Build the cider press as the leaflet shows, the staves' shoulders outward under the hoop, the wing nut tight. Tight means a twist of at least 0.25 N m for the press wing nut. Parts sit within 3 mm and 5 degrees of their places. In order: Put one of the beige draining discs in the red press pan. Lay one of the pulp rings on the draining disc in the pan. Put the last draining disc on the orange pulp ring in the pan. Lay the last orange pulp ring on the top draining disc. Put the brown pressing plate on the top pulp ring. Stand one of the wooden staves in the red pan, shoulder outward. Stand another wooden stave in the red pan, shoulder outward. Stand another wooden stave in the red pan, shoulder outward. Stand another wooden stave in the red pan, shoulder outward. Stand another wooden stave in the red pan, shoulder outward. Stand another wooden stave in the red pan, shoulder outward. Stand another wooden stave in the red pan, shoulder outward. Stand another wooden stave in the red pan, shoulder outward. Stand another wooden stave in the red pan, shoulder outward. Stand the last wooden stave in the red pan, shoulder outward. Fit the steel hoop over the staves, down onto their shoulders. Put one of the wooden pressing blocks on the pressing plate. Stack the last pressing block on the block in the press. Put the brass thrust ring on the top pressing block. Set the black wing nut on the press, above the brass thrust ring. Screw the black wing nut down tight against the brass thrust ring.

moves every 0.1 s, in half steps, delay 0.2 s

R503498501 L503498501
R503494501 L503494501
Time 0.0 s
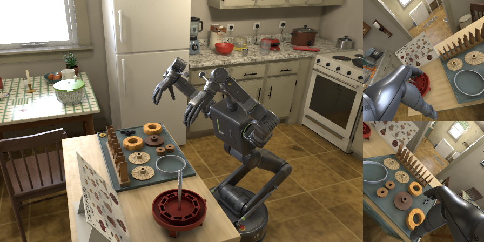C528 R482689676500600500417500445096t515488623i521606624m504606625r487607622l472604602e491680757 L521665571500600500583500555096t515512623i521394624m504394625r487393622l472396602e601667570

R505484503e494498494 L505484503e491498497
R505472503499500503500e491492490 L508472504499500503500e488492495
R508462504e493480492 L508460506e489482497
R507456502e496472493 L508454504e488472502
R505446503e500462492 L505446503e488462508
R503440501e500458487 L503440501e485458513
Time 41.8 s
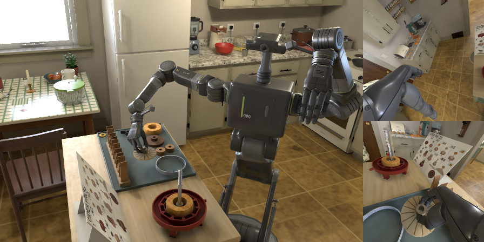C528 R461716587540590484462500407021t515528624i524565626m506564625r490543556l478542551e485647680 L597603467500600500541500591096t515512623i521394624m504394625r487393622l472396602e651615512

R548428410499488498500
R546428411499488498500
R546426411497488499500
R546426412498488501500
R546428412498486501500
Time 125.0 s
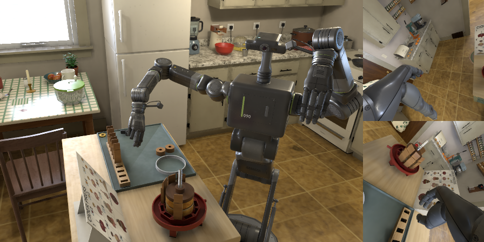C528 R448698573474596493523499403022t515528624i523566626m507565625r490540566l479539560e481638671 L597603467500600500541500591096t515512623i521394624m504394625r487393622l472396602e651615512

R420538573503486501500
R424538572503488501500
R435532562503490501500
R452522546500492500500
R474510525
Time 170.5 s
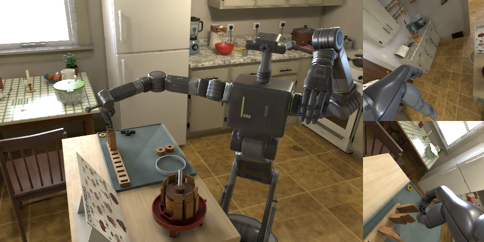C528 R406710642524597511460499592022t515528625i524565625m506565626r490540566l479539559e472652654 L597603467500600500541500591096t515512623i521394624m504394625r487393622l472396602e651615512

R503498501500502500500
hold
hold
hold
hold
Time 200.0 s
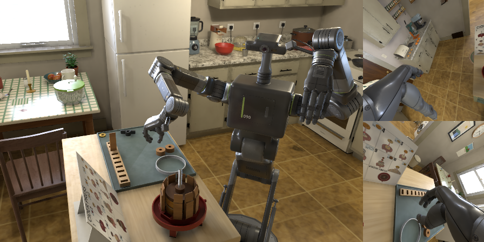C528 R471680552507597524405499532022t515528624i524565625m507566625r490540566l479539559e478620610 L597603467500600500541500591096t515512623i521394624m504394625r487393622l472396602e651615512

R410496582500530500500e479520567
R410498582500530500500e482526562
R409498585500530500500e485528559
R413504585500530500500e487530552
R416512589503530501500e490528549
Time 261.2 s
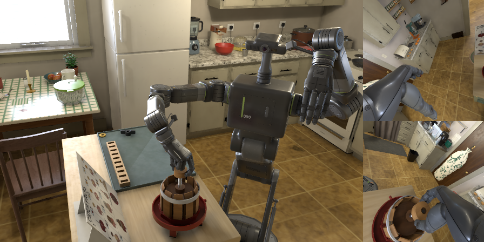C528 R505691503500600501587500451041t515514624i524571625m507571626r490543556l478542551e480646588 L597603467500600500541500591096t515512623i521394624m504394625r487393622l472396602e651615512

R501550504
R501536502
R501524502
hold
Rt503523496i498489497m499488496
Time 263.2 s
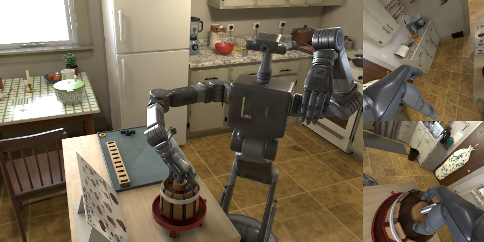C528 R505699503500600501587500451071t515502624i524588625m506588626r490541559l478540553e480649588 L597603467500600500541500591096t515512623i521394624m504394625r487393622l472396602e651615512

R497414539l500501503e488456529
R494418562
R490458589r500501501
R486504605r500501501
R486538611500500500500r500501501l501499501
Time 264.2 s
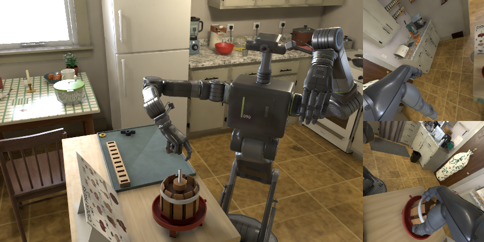C528 R501690538500600500587500451074t515502624i524591625m506591626r490540566l479539560e469647625 L597603467500600500541500591096t515512623i521394624m504394625r487393622l472396602e651615512

R490548610
R488548610
R490548610
R487548609
R490550610
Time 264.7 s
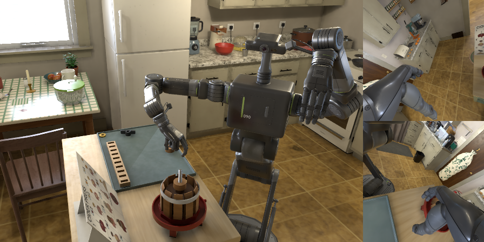C528 R498704567500600500587500451074t515502624i524591625m506591626r490540566l479539560e471653652 L597603467500600500541500591096t515512623i521394624m504394625r487393622l472396602e651615512

R487550609
R489550608501500502500e552508599 Le500498500
R489548608e556508594
R490548610500500500500e561506590
R488548610e563500581
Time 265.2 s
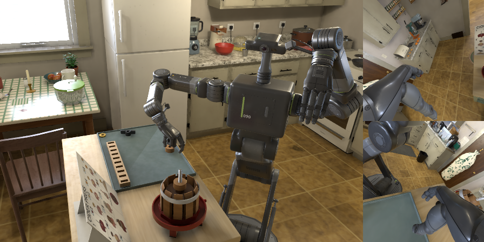C528 R495716593499600500587501451074t515502624i524591625m506591626r490540566l479539560e483655677 L597603467500600500541500591096t515512623i521394624m504394625r487393622l472396602e651615512

R487548609
R487550609
R487550609
R488548604
R490540589e549500537
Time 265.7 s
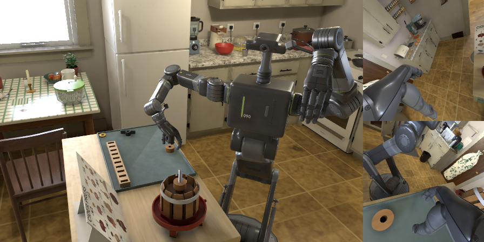C528 R492728618500600500587500451074t515502624i524591625m506591626r490540566l479539560e499654694 L597603467500600500541500591096t515512623i521394624m504394625r487393622l472396602e651615512

R492532567
R497516537
hold
R500498500
hold
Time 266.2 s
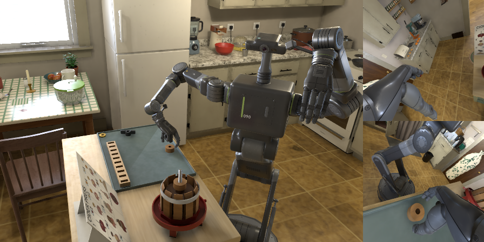C528 R491736635500600500587500451074t515502624i524591625m506591626r490540566l479539560e507654700 L597603468500600500541500591096t515512623i521394624m504394625r487393622l472396602e651615512

hold
hold
R501498497
R501498496
hold
R501498496
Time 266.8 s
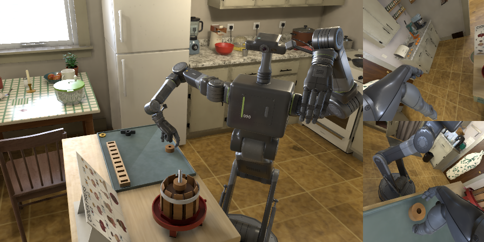C528 R490736635500600500587500451074t515502624i524591625m506591626r490540566l479539560e506654699 L597603468500600500541500591096t515512623i521394624m504394625r487393622l472396602e651615512

hold
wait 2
R503514495498500501500t500505500i500494500m500495500
R504532492
R503540495t500505500
R501536497t500505500i500495500m500495500
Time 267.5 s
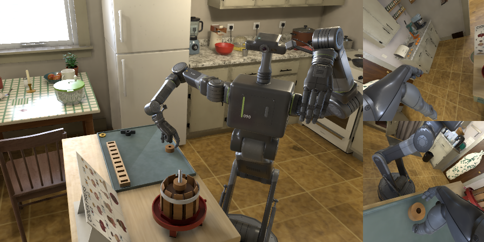C528 R491738634500600499587500450067t515505624i524587625m506588626r490540566l479539560e505655699 L597603467500600500541500591096t515512623i521394624m504394625r487393622l472396602e651615512

R501520497t500504500i500495500m500495500
Rt500504500i500495500m500495500
R501498497t500504500i500495500m500495500
R502498499t500504500i500495500m500494500
Rt500504500i500495500m500494499
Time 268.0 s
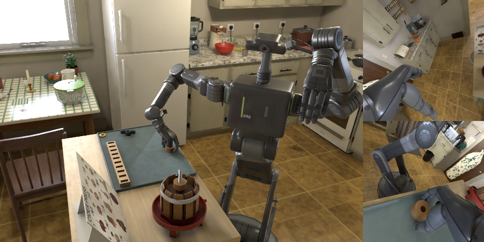C528 R491743634500600499587500451053t515512624i524579625m506580626r490540566l479539560e503656697 L597603467500600500541500591096t515512623i521394624m504394625r487393622l472396602e651615512

Rt500504500i500495500m500494499
Rt500504500i500495500m500495500
Rt500499500i500501500m501495500
Rt500505500i499498500m500499500
Rt501514498i499495499m500496498r500500498l500500498
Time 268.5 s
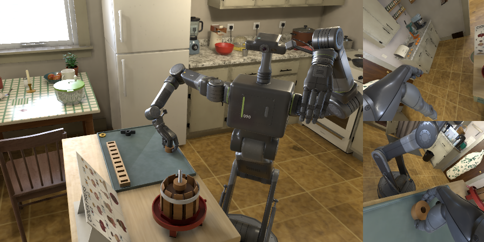C528 R491743634500600499587500451046t515513625i524575625m506573626r490540566l479539560e503656697 L597603467500600500541500591096t515512623i521394624m504394625r487393622l472396602e651615512

Rt501523496i499490498m500493497r500500497l501500497
R502486493t501523496i499489498m500491497
R502464487t501523496i499487498m500489497r500500497l501501497
R505446463500504500500t502522496m500488497r500500497
R510442432500508500500l500500498
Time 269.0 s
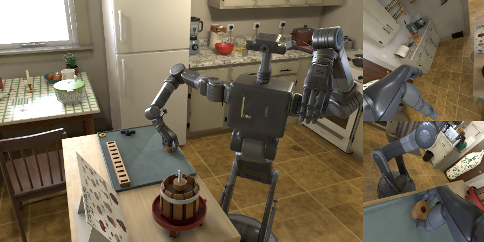C528 R491741633499600499587500451042t515516624i524574625m506574625r490540563l479539557e504655697 L597603467500600500541500591096t515512623i521394624m504394625r487393622l472396602e651615512

R514442402500510500500r500500497l500500498e461506470
R514444391500512500500e455508462
R514444389500512500500r500501497l500501498e448508453
R514444389500514500500
R514444389500514500500
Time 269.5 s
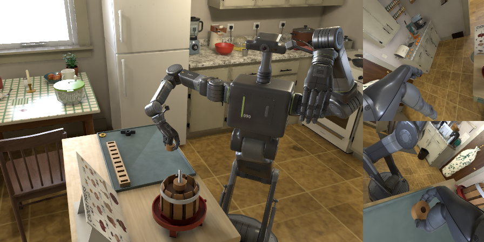C528 R493726609499600500582500443042t515516624i525573626m507573625r490541558l479540553e495656691 L597603467500600500541500591096t515512623i521394624m504394625r487393622l472396602e651615512

R516444388498514501500m499489497r500501498l500501498
R516444390498512501500
R514444391498512501500
R514444391500512500500r499502499
R514444391500514500500
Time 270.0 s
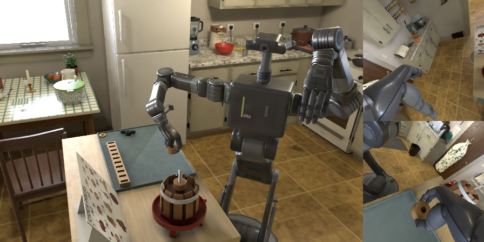C528 R495714585499600500576500435042t515516624i524573626m506573625r490542556l478541551e481655674 L597603467500600500541500591096t515512623i521394624m504394625r487393622l472396602e651615512

R516442390500514500500
R514442391498514501500
R514442391498512501500
R514444391498512501500
R517444392498512501500e487474397
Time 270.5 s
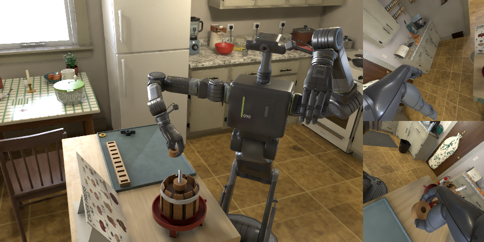C528 R498701558499600500569500427042t515516624i524573626m506573625r490543556l478541551e471653650 L597603467500600500541500591096t515512623i521394624m504394625r487393622l472396602e651615512

R517444392498512501500e493468395
R517442392498512501500t503523496
R517444392500514500500
R516442395500514500500
R515442393498512501500
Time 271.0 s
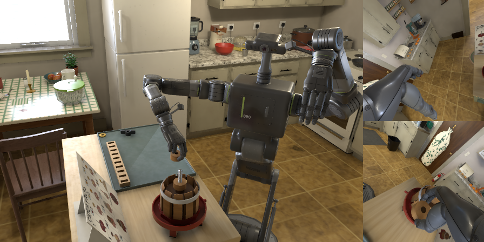C528 R501687529500600500560500420042t516516625i524573626m506573625r490543556l478541551e469646625 L597603467500600500541500591096t515512623i521394624m504394625r487393622l472396602e651615512

R516444395498512501500e528462401
R516446397498512501500
R514462410499512503500
R511498440
R505518469498504501500
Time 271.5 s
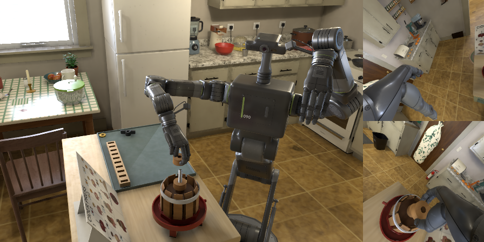C528 R504676504499600500552501414042t516516625i524573626m506573625r490543556l478541551e475638601 L597603467500600500541500591096t515512623i521394624m504394625r487393622l472396602e651615512

R501516491
R500504500
hold
hold
hold
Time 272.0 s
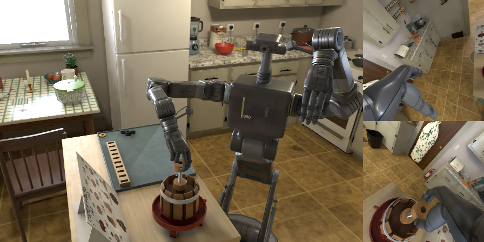C528 R504679502499600499551500414042t516516625i524573626m506573625r490543556l478541551e476640597 L597603467500600500541500591096t515512623i521394624m504394625r487393622l472396602e651615512

hold
R501498504
R502498506t501523495
hold
R503496503
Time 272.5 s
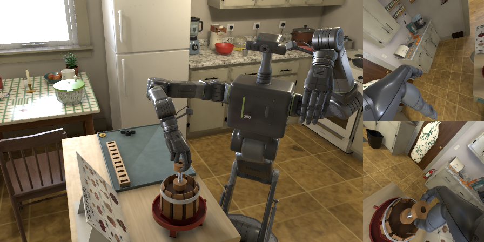C528 R504679502499600499551500414042t516516625i524573626m506573625r490543556l478541551e476640598 L597603467500600500541500591096t515512623i521394624m504394625r487393622l472396602e651615512

hold
hold
R503504503502500499500
R502512506501500497500
R502518506
R501516504
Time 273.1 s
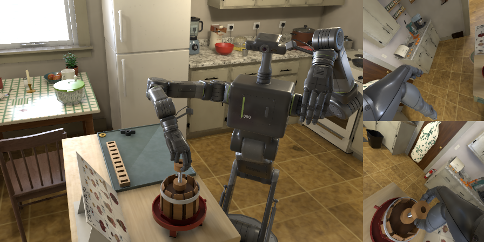C528 R504680503500600500551500414042t516516625i524573626m506573625r490543556l478541551e476640598 L597603467500600500541500591096t515512623i521394624m504394625r487393622l472396602e651615512

R503516501
R503520501
R503528501
R501538502
R501544502
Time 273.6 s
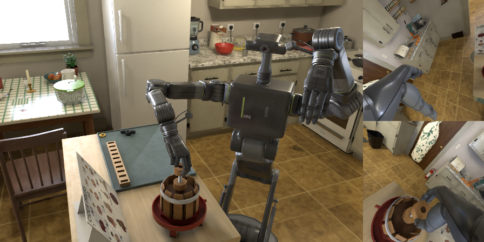C528 R504685503501600500551500414042t516516625i524573626m506573625r490543556l478541551e475643598 L597603467500600500541500591096t515512623i521394624m504394625r487393622l472396602e651615512

R501544502e498514501
R503532501
R503522501
hold
hold
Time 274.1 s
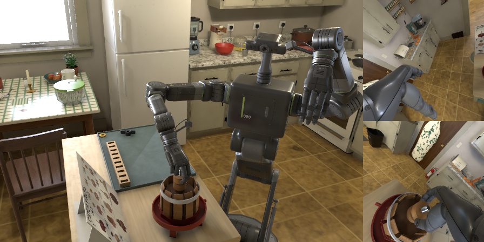C528 R504695503501600500551500414041t516516625i524573626m506573625r490543556l478541551e475646598 L597603467500600500541500591096t515512623i521394624m504394625r487393622l472396602e651615512

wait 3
R501498502t500511499i499494499m500494499
R501500502t501500500i500499500m500499500
Rt500499500i500501500m500501500
Rt500499500i500502500m500502500
Rt500499500i500503500m500503500
Rt500498500i500503500m500503500
Rt499493500i500509500m500508500r500498504l500500502
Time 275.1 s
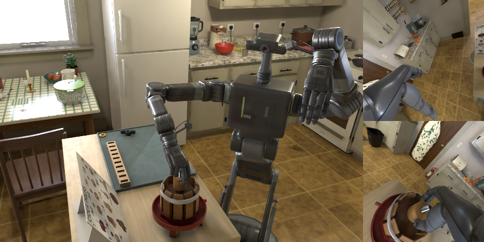C528 R504695503501600500551500414047t516514625i525575626m505575626r490543556l478541551e475646598 L597603467500600500541500591096t515512623i521394624m504394625r487393622l472396602e651615512

R503496501t499489500i499514500m500513500r500499504l500499503
R503484501t499490500i499513500m501513500r500498507l501498506
R503468501r500500504
R503460501r500500504l500500503
R503466503r500500502l500500502
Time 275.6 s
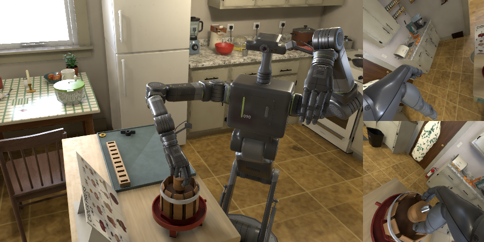C528 R504693503501600500551500414073t515502625i524590626m506590626r490541562l478539556e475646598 L597603467500600500541500591096t515512623i521394624m504394625r487393622l472396602e651615512

R503478501r500500502
Rt500501500l501499502
R501496502r500500501l501500501
Rr500499501l501500501
hold
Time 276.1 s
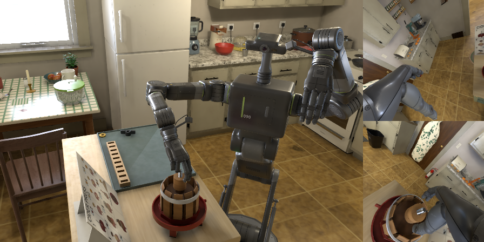C528 R504688503501600500551500414074t515502625i524591626m506591626r490541565l479539559e475644598 L597603467500600500541500591096t515512623i521394624m504394625r487393622l472396602e651615512

Rr500499501
hold
Rt500498500i499503500m499495499
Rt500494500i496507500m498477491
Rt500489499i493512499m499457470
Rt500488498i493511498m501460455
Ri495507498
hold
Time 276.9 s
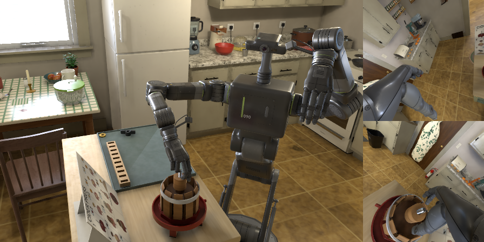C528 R504689503501600500551500414070t515494624i519601625m504557607r490540566l479539559e475644598 L597603467500600500541500591096t515512623i521394624m504394625r487393622l472396602e651615512

Rm500498493
Rm500500495
hold
hold
hold
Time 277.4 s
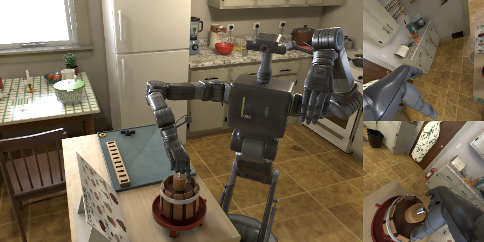C528 R504689503501600500551500414071t515488623i515606624m506543576r490540566l479539559e475644598 L597603467500600500541500591096t515512623i521394624m504394625r487393622l472396602e651615512

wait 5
R473486508500512500500t500508502i500498501
R443476520500524500500t500514502i500492502
R419474535500536500500t500515499i500489501e482482556
R416484553500540500500t500512495i500488501
R419500571500544500500t500510489i500489494
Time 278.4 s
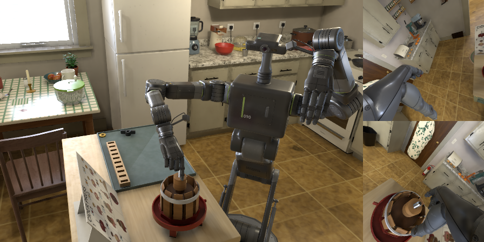C528 R493685507501600500536500407052t515503624i515596626m506544575r490540566l479539559e473643604 L597603467500600500541500591096t515512623i521394624m504394625r487393622l472396602e651615512

R427514583500544500500t501510486i500488488
R433526594500544500500t500506491i500490487
R436530599501544502500t500505498i500495498m500500499r500500499
R439532600501544502500t501501497i500498494r500500501
R439532600501544502500t500501497r500500501
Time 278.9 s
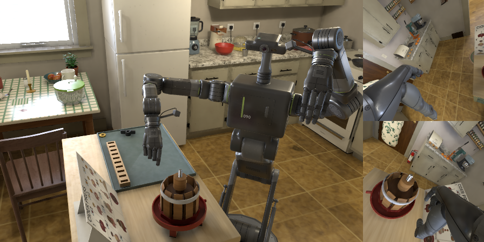C528 R476690529501600499499499400033t515514612i515581615m506544574r490540566l479539559e469645628 L597603467500600500541500591096t515512623i521394624m504394625r487393622l472396602e651615512

R439534600502544499500
R439534600502544499500
R439532600502544499500
R439532600501542502500
R439534600501544502500
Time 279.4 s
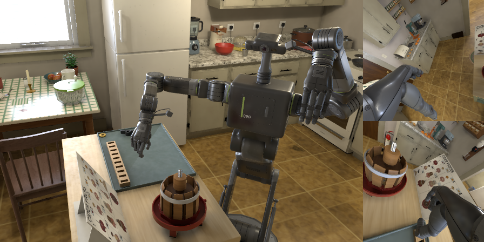C528 R462698550501600499466500406032t515515608i515580609m506544574r490540567l479539559e471652652 L597603467500600500541500591096t515512623i521394624m504394625r487393622l472396602e651615512

R441532600500544500500
R439532600502544499500e535524573
R437532601502542499500e537528566
R438532599501542502500e535522560
R438532599501544502500e536516556
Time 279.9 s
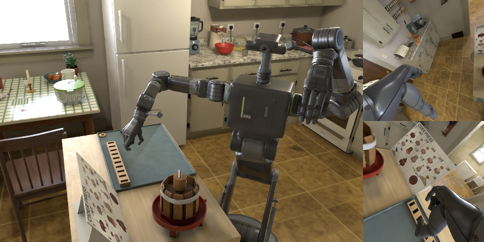C528 R446707578501600500432500426032t515515608i515580609m506544574r490540567l479539559e479658671 L597603467500600500541500591096t515512623i521394624m504394625r487393622l472396602e651615512

R441534600503544501500e534512548
R439534600502544499500e532512542
R437532601500544500500e530510537
R437534601500544500500e526510530
R436532599501544502500e522508525
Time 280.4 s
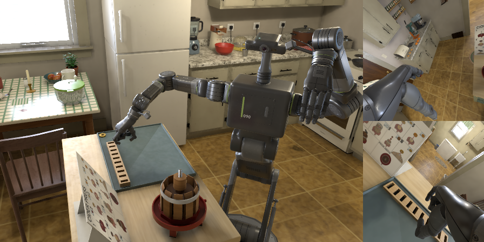C528 R432715600501600500412500453032t515515608i515580609m506544574r490540567l479539559e488661683 L597603467500600500541500591096t515512623i521394624m504394625r487393622l472396602e651615512

R438532599503544501500e519510519
R438532599501544502500
R438532599500544500500
R438532599500544500500
R438532599502544499500
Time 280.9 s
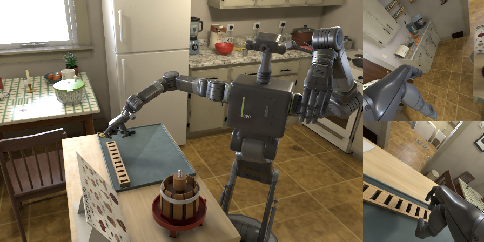C528 R417724624500600499401500488032t515515608i515580609m506544574r490540567l479539559e492663687 L597603467500600500541500591096t515512623i521394624m504394625r487393622l472396602e651615512

R438532599503544501500e493506492
R438532599503544501500e487506485
R438532597501544502500e483504480
R436532597501544502500e477500472
R438532597500544500500
